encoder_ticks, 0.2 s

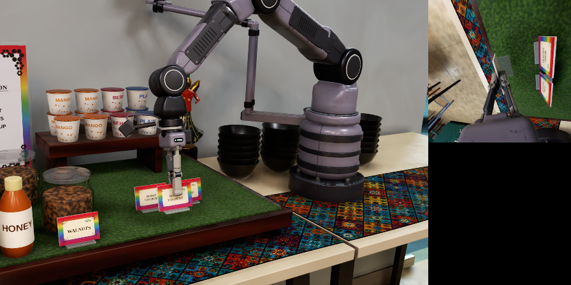R joints 35 59 75 19 45 -3, 487 -279 886, 18 16 -97, -69 -68 -24, 1. Camera 1342 -11 1203, -94 -22 -25, -23 97 4
2442,2721,2897,2269,2555,2015,1

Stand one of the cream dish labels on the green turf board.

2462,2762,2819,2257,2594,2011,0
